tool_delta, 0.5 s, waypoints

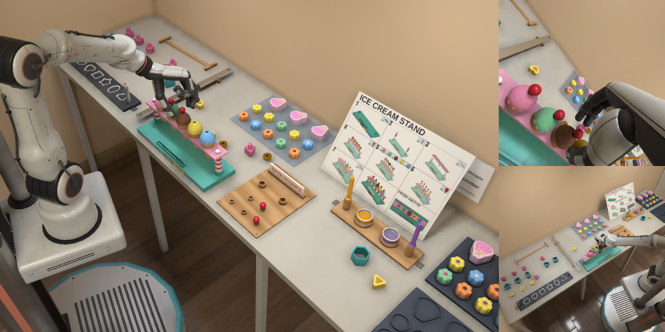R -237 1008 1304, 25 94 -23, 75 -4 66, 52, tips 21 29 177, 34 103 178, 9 103 178, -14 59 92, -31 57 83. Base. Camera 1204, 0 70 71, 100 0 0

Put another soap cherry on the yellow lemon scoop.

R479502475501500502500t500500500i500500500m500500500r500499502l500499501 B500500500
